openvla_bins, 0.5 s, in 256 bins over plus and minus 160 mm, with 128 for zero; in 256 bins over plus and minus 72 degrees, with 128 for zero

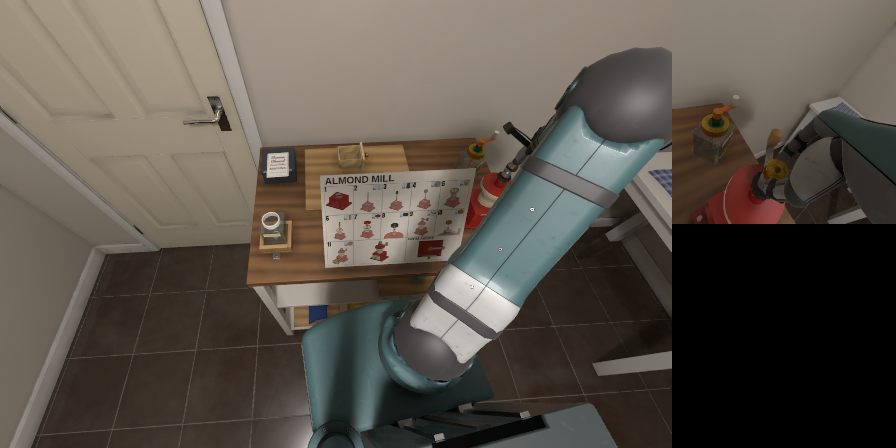R 498 -164 813, -14 32 94, 85 -45 28, 14, tips 15 26 125, 16 66 125, 7 44 65. Base. Head -12 58. Camera 1702, 0 -52 -85

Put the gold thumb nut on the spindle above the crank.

128 134 137 128 128 128 0 128 128 128 128 128 128 128 128 128 128 128 128 128 128
